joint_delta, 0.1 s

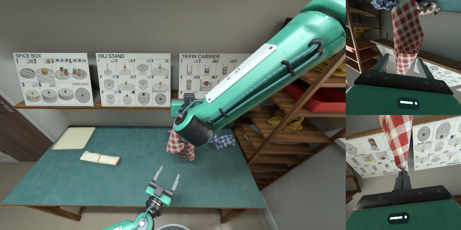R joints 140 9 -129 135 42 -83 138, 536 -51 1357, 97 -1 -25, 1 100 -1, 2. L joints -1 33 -68 121 -80 -46 91, 387 17 1022, 90 -43 1, 43 90 0, 80. Torso joints 830. Base. Head 0 42. Camera 137 1 1627, 74 0 -67, 0 -100 0

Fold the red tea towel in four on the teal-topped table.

R500500500500499500500498 B500500500
